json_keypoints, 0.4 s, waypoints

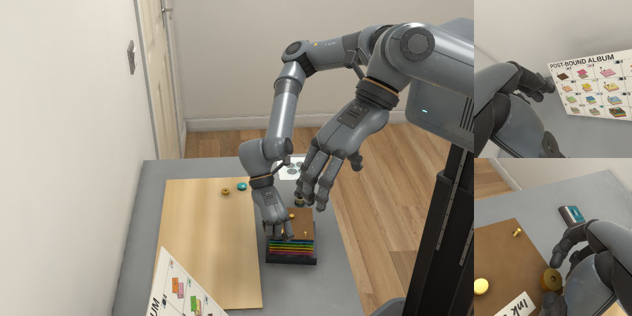R 454 -231 938, -1 0 -100, 30 95 -1, 17, tips 17 23 108, 26 69 109, 6 44 74, -13 40 66. L 604 59 1367, 0 0 -100, -100 0 0, 96, tips 17 13 122, 29 -106 123, 6 -107 125, -18 -107 121. Base. Camera 1103 476 1858, -49 -66 -58, -79 61 -3
{"right": {"points": [455.5, -230.2, 1058.5, 448.9, -248.2, 938.6, 459.9, -213.3, 938.4], "thumb": [16.8, 23.2, 107.5], "index": [26.0, 68.9, 108.9], "middle": [5.6, 43.8, 74.0], "ring": [-13.1, 39.8, 66.2]}, "left": {"points": [603.8, 59.3, 1486.8, 545.9, 59.4, 1366.8, 661.9, 59.4, 1366.8], "thumb": [16.9, 12.6, 122.0], "index": [29.1, -106.0, 123.5], "middle": [5.6, -106.9, 124.6], "ring": [-18.0, -107.0, 121.0]}, "base": [0.0, 0.0, 0.000]}

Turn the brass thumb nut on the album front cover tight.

{"right": {"points": [454.1, -224.6, 1058.7, 462.9, -240.2, 938.6, 443.2, -208.6, 938.9], "thumb": [16.9, 23.3, 107.5], "index": [25.6, 69.1, 109.0], "middle": [5.6, 43.5, 73.9], "ring": [-13.1, 39.9, 66.5]}, "left": {"points": [603.5, 59.5, 1487.1, 545.5, 59.5, 1367.1, 661.5, 59.6, 1367.1]}}
